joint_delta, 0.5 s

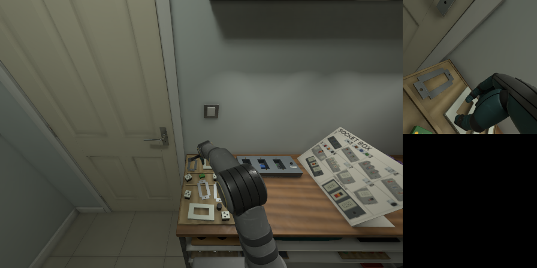R joints -31 30 -16 92 -8 22 18, 589 149 100, 3 -7 -100, 99 11 2, 15, tips 13 20 105, 13 59 105, 5 36 62. Torso joints 536. Base. Camera 28 159 677, 82 0 -57, 0 -100 0

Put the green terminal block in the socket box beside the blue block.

R520481551638473373397501t500500500i500500500m500500500 B500500500
